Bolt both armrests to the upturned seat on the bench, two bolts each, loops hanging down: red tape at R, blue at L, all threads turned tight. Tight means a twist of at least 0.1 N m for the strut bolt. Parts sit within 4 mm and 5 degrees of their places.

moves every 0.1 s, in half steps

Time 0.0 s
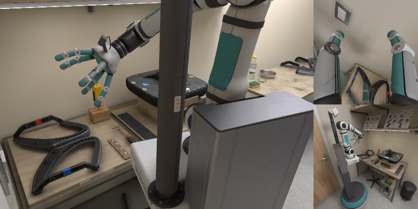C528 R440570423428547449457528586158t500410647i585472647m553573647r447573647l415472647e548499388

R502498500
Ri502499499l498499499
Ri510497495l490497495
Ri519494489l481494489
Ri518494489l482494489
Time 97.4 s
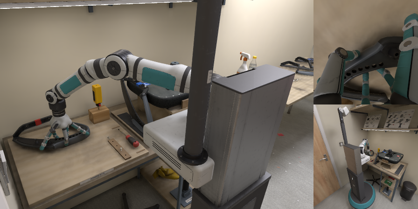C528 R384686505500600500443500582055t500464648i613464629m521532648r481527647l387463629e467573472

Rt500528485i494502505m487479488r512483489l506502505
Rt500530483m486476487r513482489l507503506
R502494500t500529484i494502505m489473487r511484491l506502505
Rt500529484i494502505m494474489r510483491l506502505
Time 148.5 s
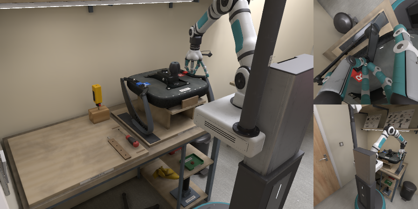C528 R560630611500600500419500441007t500488646i598469641m507509646r492509647l402468640e584517526

Rt500502499m499498499r502498499
R502496498t500501500m500499500r501499500
Rt500499500m500501500r500501500
R502494498m500501500
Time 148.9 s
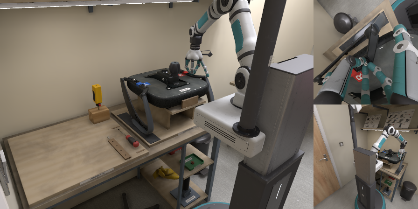C528 R561629611500600500419500441009t500487647i598469641m507510646r492509647l402468640e584517526

R500486500t500499499m501501499r499501499
R502476502t500499500m501501500r499501500
R503464513t500497500m502503500r498503500
R505458526t500496500i503499498m502503500r497504500l497499498
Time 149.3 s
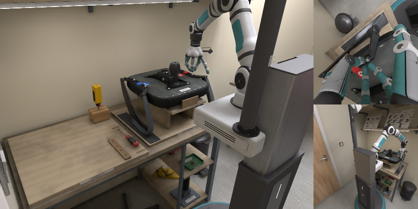C528 R561624614500600500419500441013t500485646i598469641m508512646r491511647l402468640e584516525

R505462538i509497494m502503500r498504500l491497494
R505472544t500498500i511496491l489497492
R506482540i511496492l490497492
R504490531i507497494l493498494
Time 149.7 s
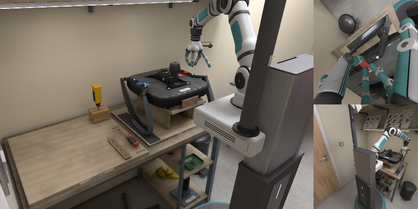C528 R562618623500600500419500441019t500483646i609465633m510514646r489514647l392465633e584519529

R504494521i505498496l495498496
R504496511i503499498
hold
hold
R500498500i501500499
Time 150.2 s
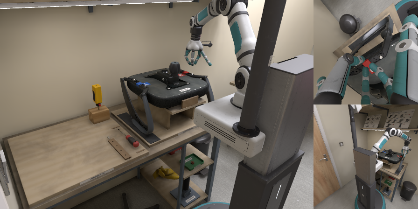C528 R562618625500600500419500441019t500482646i611464631m510514646r489514647l387463629e584521532

hold
R500498498i502499498
hold
Rl500500499
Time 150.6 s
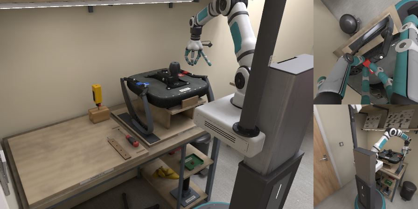C528 R562618625500600500419500441019t500482646i612464630m510514646r489514647l388463630e584521532

Ri501500499
R500500498t500498500m502502500r499502500l499500499
R488504500t500494500m504505500r497505500l496499496
R473512503t500491500m506508500r495507500l496499496
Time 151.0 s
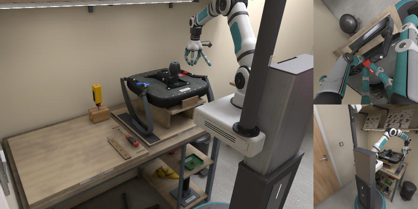C528 R561618625500600500419500441023t500481646i611464631m511515646r488516647l390464632e584522532

R456520507t500492500i502499498r495507500
R445526507l497499497
R448522506l498499498
R458516504i501500499
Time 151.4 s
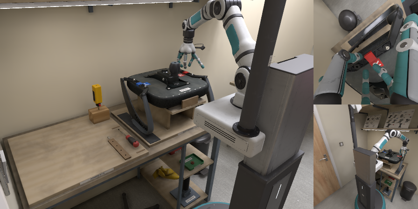C528 R552623627500600500419500441038t500473646i612463630m516522646r484522646l389464631e579527536

R479508502l497499497
R494502499502502502500
Rl498499498
R502498498500500500500i502499498
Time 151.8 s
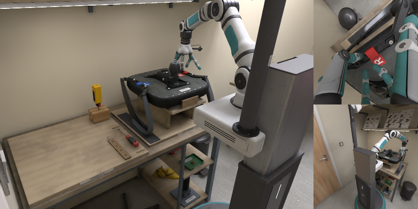C528 R547625628500600500419500442039t500473646i611464631m516522646r484523647l388464630e578528536

hold
hold
R502504498i501500499
R503512496
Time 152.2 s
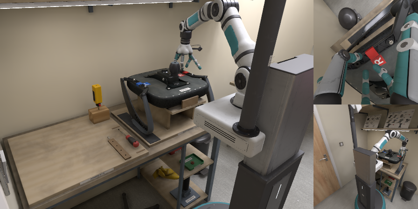C528 R547625628500600500419500442039t500473646i613463629m516522646r484523647l387463629e577528537

R501522496
R498526498
R498526498
R501520496
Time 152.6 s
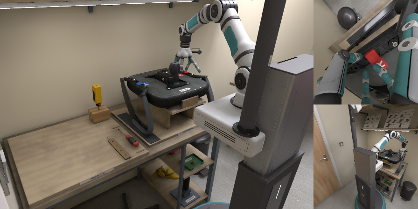C528 R547630628500600500419500442039t500473646i613463629m516522646r484523647l387463629e577530538

R504510499
R507502504
R511498506
R511498504
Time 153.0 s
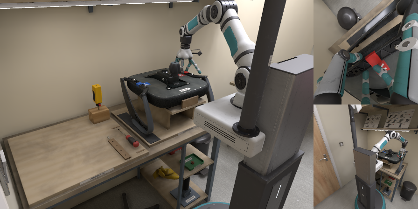C528 R548633628500600500419500442040t500473646i613463629m516522646r483523647l387463629e577530539

hold
Rm500500501r501498500
R500494498
R499488496
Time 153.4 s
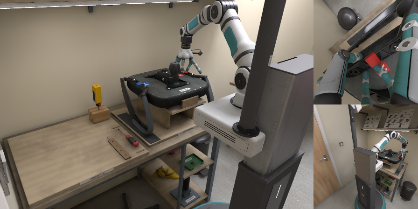C528 R549632629500600500419500442040t500473646i613463629m516523647r483523647l387463629e577530539

R503474496
R513460497r501498499
R534448493r500500499
R549446488
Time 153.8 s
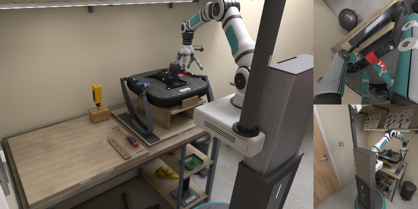C528 R552625628500600500419500441039t500473646i613463629m516523647r484521646l387463629e579527536

R552458486r500501500
R544474486
R531486490
R520490494
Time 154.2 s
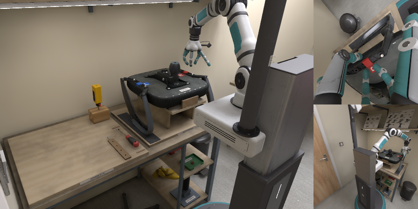C528 R561618625500600500419500442039t500473646i613463629m516523647r484522646l387463629e584521532

R511494496
hold
hold
hold
hold
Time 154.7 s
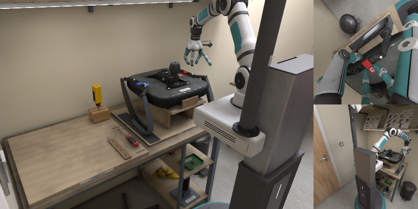C528 R562618625500600500419500442039t500473646i613463629m516523647r484522646l387463629e584521531

R487504502
R473512505
R456522507
R445526507
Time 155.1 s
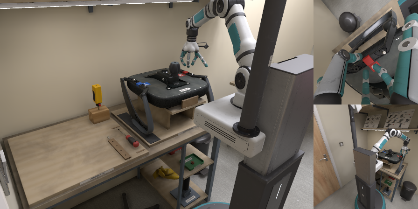C528 R555622627500600500419500442039t500473646i613463629m516523647r484522646l387463629e582524534

R449522508
R460518506
R479510502
hold
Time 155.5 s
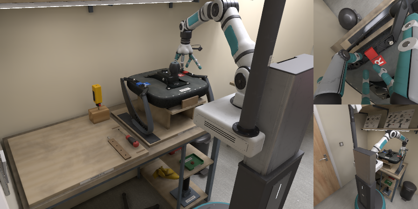C528 R547625628500600500419500442039t500473646i613463629m516523647r484522646l387463629e578528537

hold
hold
R502506498
R500514498
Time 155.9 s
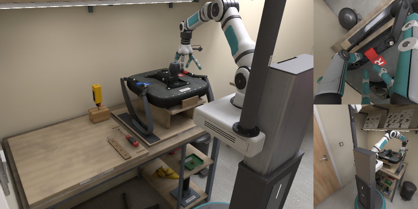C528 R548626628500600500419500442039t500473646i613463629m516523647r484522646l387463629e578528537

R498522498
R498526498
R500524498
R501518496
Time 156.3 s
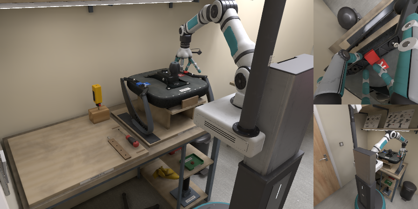C528 R547631628500600500419500442039t500473646i613463629m516523647r484522646l387463629e577530538

R504510499
R508502502
R509498504
R507498504
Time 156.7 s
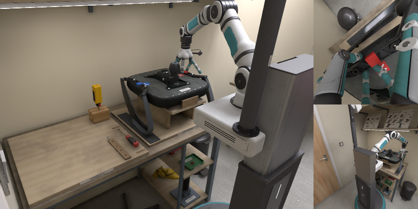C528 R548632628500600500419500442039t500473646i613463629m516523647r484523646l387463629e577530539

R505498503
Rr499499500
R500494498
R499490496
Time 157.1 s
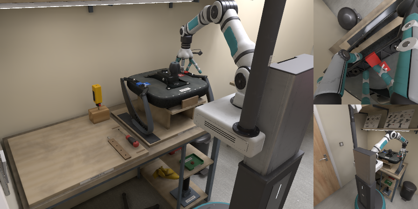C528 R548632629500600500419500442040t500473646i613463629m516523647r484523647l387463629e577531539

R503474495
R513460495r500499500
R533448490
R549446488
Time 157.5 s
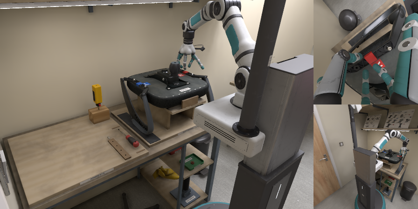C528 R553623627500600500419500442039t500473646i613463629m516523647r484522647l387463629e579527536

R552458486
R543474488
R530484492
R520490494
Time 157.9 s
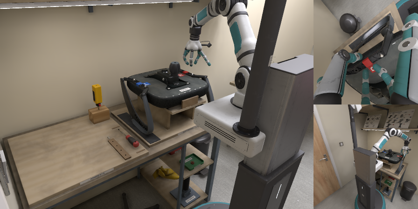C528 R561618625500600500419500442039t500473646i613463629m516523647r484522647l387463629e584522532

R511496494
hold
hold
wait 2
R487504502
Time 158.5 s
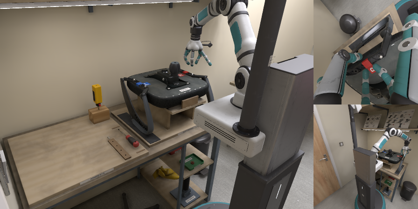C528 R562618625500600500419500442039t500473646i613463629m516523647r484522647l387463629e584521531

R473510505
R454520507
R445526507
R449524508
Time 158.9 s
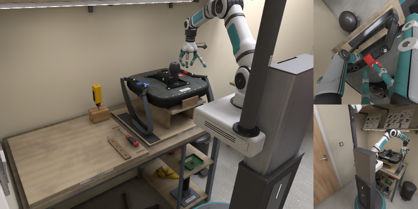C528 R553622627500600500419500442039t500473646i613463629m516523647r484522647l387463629e580525535

R460518504
R479508502
R494500499
hold
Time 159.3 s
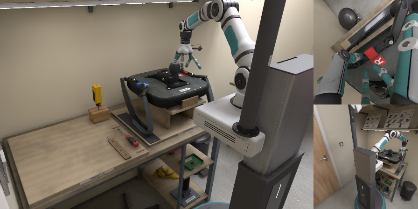C528 R547625628500600500419500442039t500473646i613463629m516523647r484522647l387463629e577528536

hold
R500504498
R500514498
R498522498
